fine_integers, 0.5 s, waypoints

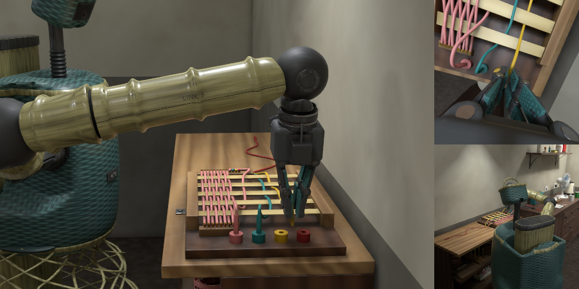R 790 -444 90, -4 13 -99, 94 34 0, 8. Base. Camera 925 -1334 432, -28 92 -26, 96 29 0
78951,-44440,9000,-17418,-24804,-1245,775,0,0,0

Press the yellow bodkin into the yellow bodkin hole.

77161,-44706,7842,-14340,-20559,-5463,0,-4,0,0
